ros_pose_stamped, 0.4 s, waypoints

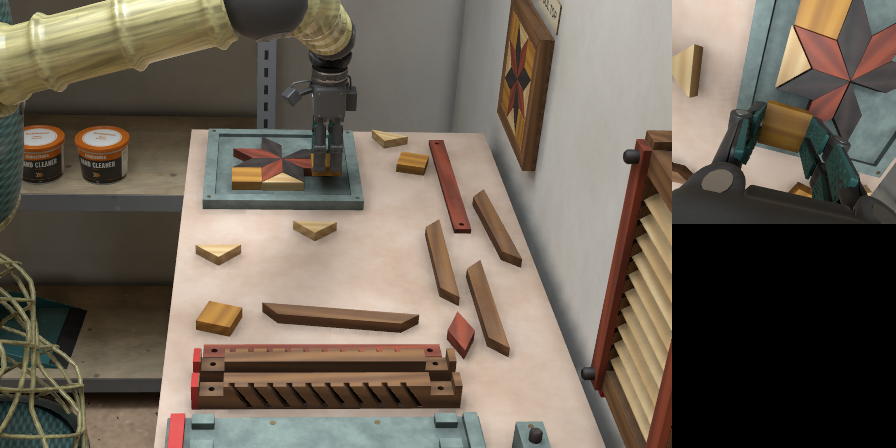R 715 86 74, 1 0 -100, 9 100 1, 54. Base. Camera 407 -1704 1005, 16 85 -51, 99 -16 4
pose: {position: {x: 0.7151, y: 0.0856, z: 0.0743}, orientation: {x: 0.047, y: 0.999, z: 0.003, w: 0.003}}
gripper: {position: 0.0540}
base: {forward: 0.0000, left: 0.0000, turn_left: 0.000}

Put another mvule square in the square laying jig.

pose: {position: {x: 0.7058, y: 0.0862, z: 0.0699}, orientation: {x: 0.049, y: 0.999, z: 0.000, w: -0.001}}
gripper: {position: 0.0506}
